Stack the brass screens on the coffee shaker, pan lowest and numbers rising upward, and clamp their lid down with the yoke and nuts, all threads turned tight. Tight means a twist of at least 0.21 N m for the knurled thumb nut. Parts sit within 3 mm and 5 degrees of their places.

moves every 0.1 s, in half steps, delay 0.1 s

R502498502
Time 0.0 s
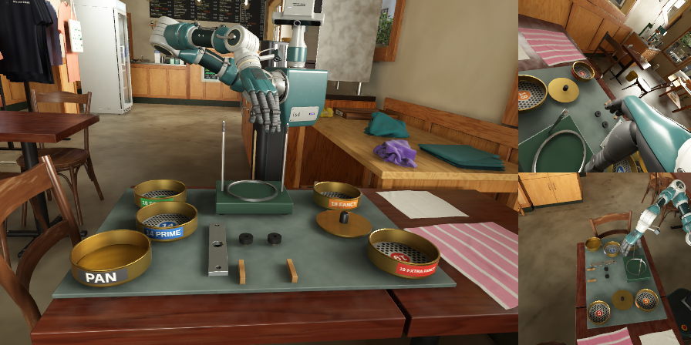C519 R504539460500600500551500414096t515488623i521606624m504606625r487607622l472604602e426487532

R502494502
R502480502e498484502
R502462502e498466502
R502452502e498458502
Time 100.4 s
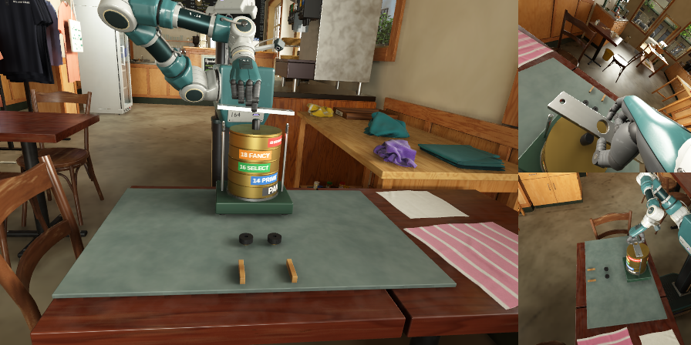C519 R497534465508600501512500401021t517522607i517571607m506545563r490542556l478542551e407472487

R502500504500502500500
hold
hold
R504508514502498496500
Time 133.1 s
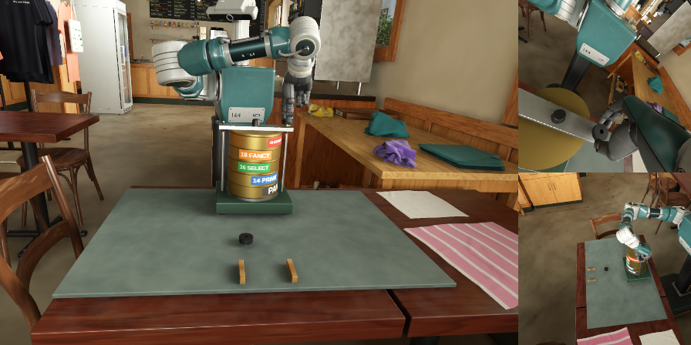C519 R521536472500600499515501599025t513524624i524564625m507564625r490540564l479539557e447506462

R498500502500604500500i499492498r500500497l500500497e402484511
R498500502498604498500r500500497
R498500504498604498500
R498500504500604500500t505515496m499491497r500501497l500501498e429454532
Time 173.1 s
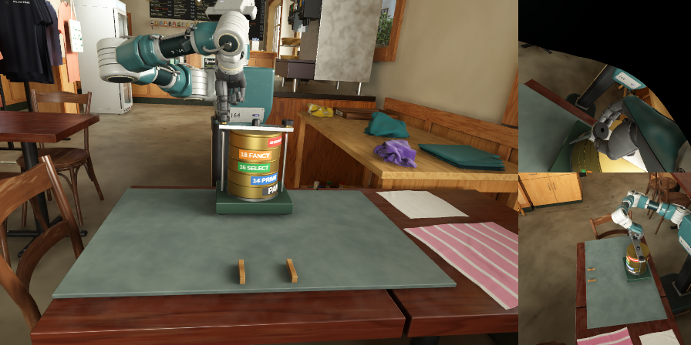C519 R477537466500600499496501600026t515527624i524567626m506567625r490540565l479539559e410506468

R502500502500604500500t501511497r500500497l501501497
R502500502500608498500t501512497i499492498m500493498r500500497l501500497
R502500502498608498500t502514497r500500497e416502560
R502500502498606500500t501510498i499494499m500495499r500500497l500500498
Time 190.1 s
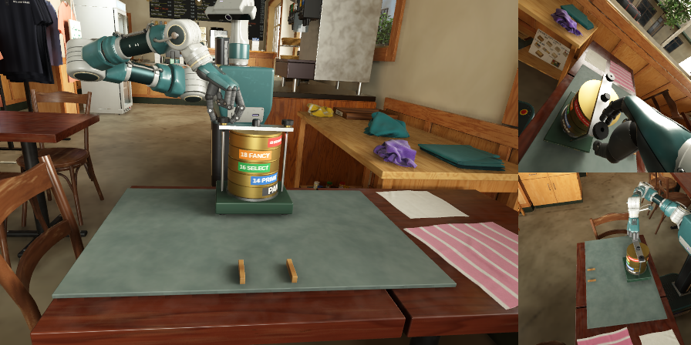C519 R477537466499600499599502511037t515521624i523572625m507572625r490540564l478540556e381508488

R502498502502394498500r500500502
R504498504502394500500l500500501e563504444
R504500504500394500500l500500501
R502498504500394500500e577490450
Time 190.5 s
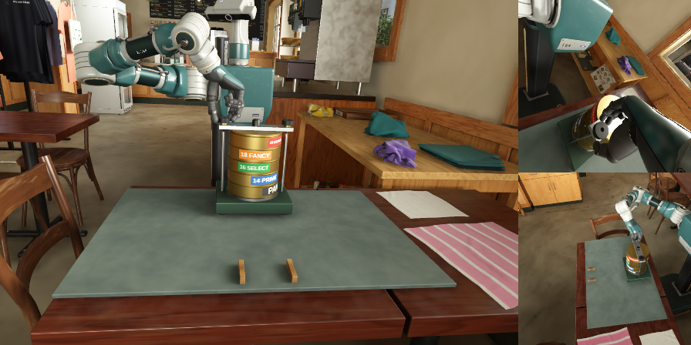C519 R477537466500600499570501572037t515521624i523572625m507572625r490540566l478540558e390509479

R500498502500396502500e579486456
R500498502500396502500t500501500m500499500l501499501
R502498504500422502500t500505500i500497500m500495500e559494473
R502500502500462504500
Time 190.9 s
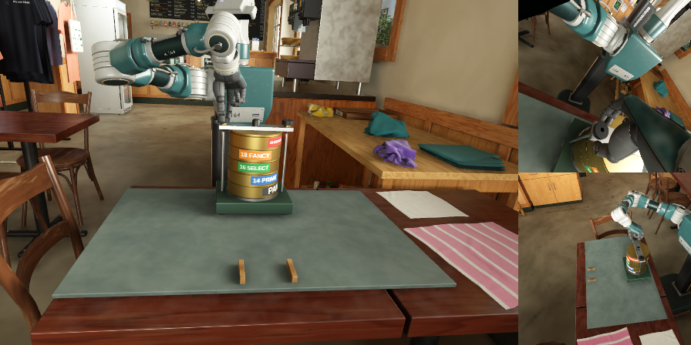C519 R478537466501600499497501600035t515522624i523572625m507571625r490540566l479539559e409508468

R500498502500488502500t500505500i500497501m500495500
R500500502t500504500i500497501m499500500
Rt500504500i500496500
Rt500499500i500494500
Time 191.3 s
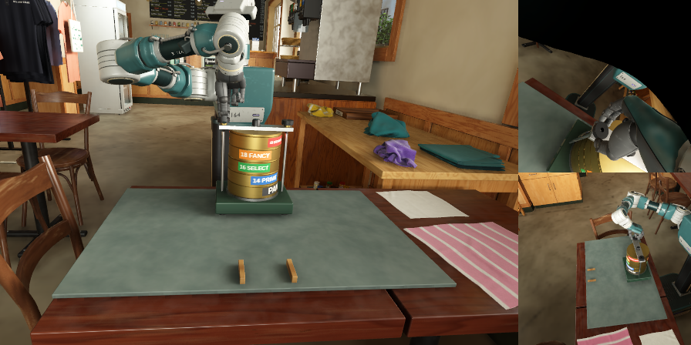C519 R478537466501600500491500600028t514526625i523569626m506569626r490540566l479539559e410507468

Rt501505499i500496499m500496499
R500500504498530502500t502513497i499493498m500492498r500500497l500500498
R500500502498574502500t502520494i499491497m500490497
R500500502500600500500t502518495m500493498r500500497l501500497e425500538
R500500502500608498500t503518494i499491497m500492497r500500497l501501497
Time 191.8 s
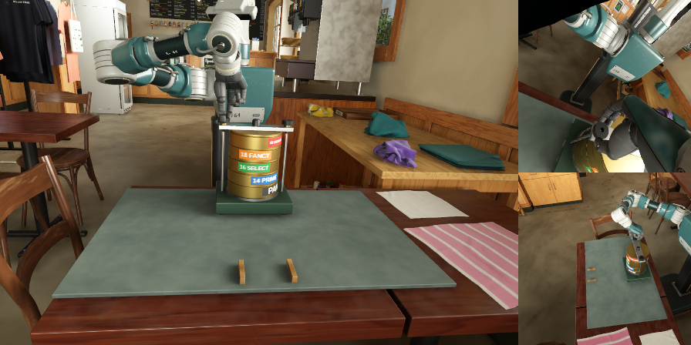C519 R478537466499600499517501599025t514527624i524567625m506567625r490540564l479539558e405508470

R502500502498608500500t504519494i498490497m500491497r500500497
R502500502498608500500r500500497l500500498e422504558
R502500502498608500500r500500497l500500498
R502500502498608498500l500500498
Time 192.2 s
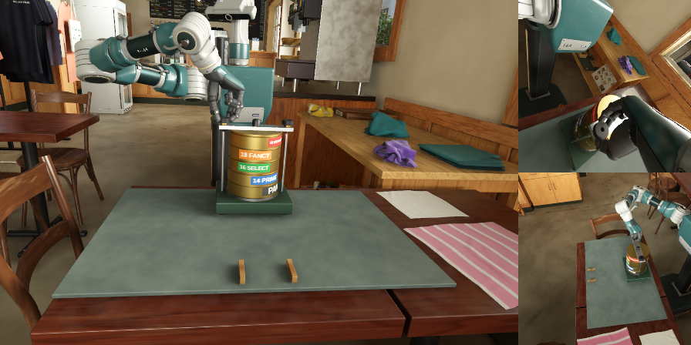C519 R477537466498600500588502548024t515528624i524567625m506567625r491540560l479540555e385508484

R502500502498606498500m500492497r500501497l500501498e449496555
R502500502500604500500
R502500502500600500500
R502500502500598500500r499501499l500501499
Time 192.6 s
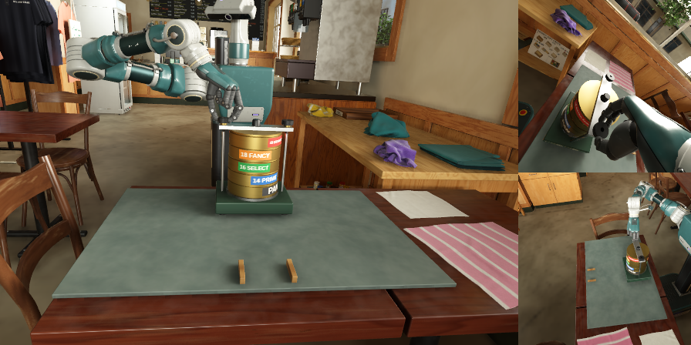C519 R477537466499600500598501482024t515528624i524567625m506566625r491541558l479540552e378506491

R502500502498600502500e508464502
R502500500498602502500
R502500500498604502500r500501499l500501499
R502500500500606502500e569430466
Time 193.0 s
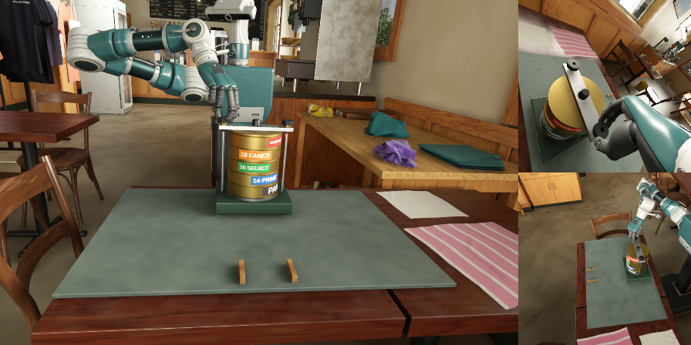C519 R477537466499600501561501421024t515527624i524567625m506566625r490541557l478541552e381499492

R500500500500608502500
R500498500498610502500e597424468
R500498500498592502500t503512497i499495499m500496499
Rt501502500i500499500m500499500
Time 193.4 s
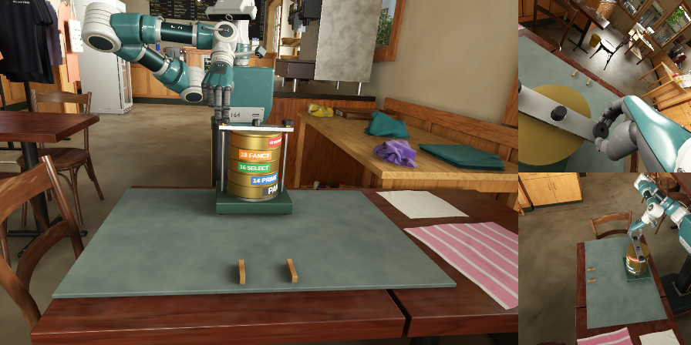C519 R478537466501600501479501402024t512527624i524566625m506566625r490542556l478542551e402481483

R498500500500494502500t502499500i500502500m500501500
R498500500502444502500t503499500i500503500m500502500
R500502502502410502500t502500500i500503500m500503500e413560526
R500502502502396500500t500499500i500503500m500503500
